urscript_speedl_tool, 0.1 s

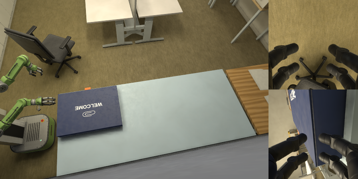R -764 1374 506, 93 32 20, -32 95 0, 18, tips 19 -17 147, 18 17 147, -18 17 147, -18 -17 147. L -1016 1393 828, 0 100 0, -98 0 -19, 47, tips 18 32 147, 18 -32 147, -18 -32 146, -18 31 146. Base. Camera 1459, 2 91 42, 100 -2 0

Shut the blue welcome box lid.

speedl(in_tool([0.010, 0.020, -0.097, 0.00, 0.00, 0.00]), a=5) # right
rq_move(198) # right
set_thumb([0.000, -0.043, 0.000]) # right
set_index([0.000, 0.049, 0.002]) # right
set_middle([0.000, 0.038, 0.000]) # right
set_ring([0.000, -0.038, 0.000]) # right
speedl(in_tool([0.000, 0.000, 0.000, 0.00, 0.00, 0.00]), a=5) # left
rq_move(160) # left
set_thumb([0.000, 0.000, 0.000]) # left
set_index([0.000, 0.000, 0.000]) # left
set_middle([0.000, 0.000, 0.000]) # left
set_ring([0.000, 0.000, 0.000]) # left
set_base([0.000, 0.000, 0.00])
